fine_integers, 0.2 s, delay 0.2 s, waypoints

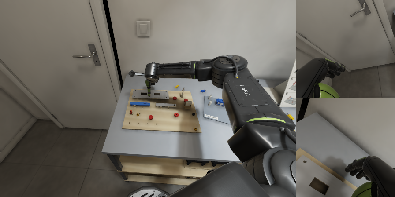R 625 -266 70, -1 0 -100, 90 -45 -1, 92, tips 15 -7 124, 21 100 125, 4 101 125, -12 101 122, -28 100 104. L 378 274 375, 0 0 -100, -100 0 0, 96, tips 15 12 123, 21 -106 124, 4 -106 125, -13 -107 122, -28 -104 102. Base. Head -23 46. Camera 97 -31 576, 64 -27 -72, -39 -92 0
62462,-26587,7038,-26657,-16504,90,9224,1491,-691,12430,2076,10008,12521,430,10058,12470,-1238,10140,12192,-2817,10043,10442,37818,27351,37491,22225,-22178,-3,9600,1502,1196,12309,2111,-10565,12424,399,-10619,12530,-1255,-10691,12154,-2815,-10437,10222,0,0,0,-4004,7979

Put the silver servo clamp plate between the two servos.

62498,-26751,5217,-26715,-16540,28,9168,1507,-639,12421,2070,10044,12481,431,10062,12465,-1243,10158,12199,-2803,10024,10445,37841,27312,37484,22231,-22183,8,9600,1500,1196,12309,2112,-10564,12424,399,-10618,12530,-1257,-10692,12154,-2816,-10437,10222,-12,-8,0,-4000,7978
